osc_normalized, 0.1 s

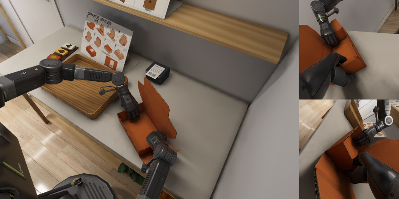R 545 -118 21, 37 7 -93, 1 100 7, 0, tips 15 44 121, 19 57 125, 4 53 125, -12 50 121, -27 49 109. L 528 111 19, 1 0 -100, 7 100 0, 16, tips 16 -37 121, 21 -68 125, 4 -69 126, -12 -70 121, -28 -88 109. Base. Camera 267 -421 894, 38 49 -78, 80 -60 1

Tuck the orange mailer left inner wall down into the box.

[0.000, 0.000, 0.000, 0.000, 0.000, 0.000, 1.00, 0.000, 0.000, 0.000, 0.000, 0.000, 0.000, 0.000, 0.000, 0.000, 0.000, 0.000, 0.000, 0.000, 0.000, 0.000, 0.000, 0.000, 0.000, 0.000, 0.000, 0.000, 0.99, 0.000, 0.000, 0.000, 0.000, 0.000, 0.000, 0.000, 0.000, 0.000, 0.000, 0.000, 0.000, 0.001, 0.007, 0.001, 0.000, 0.000, 0.000]
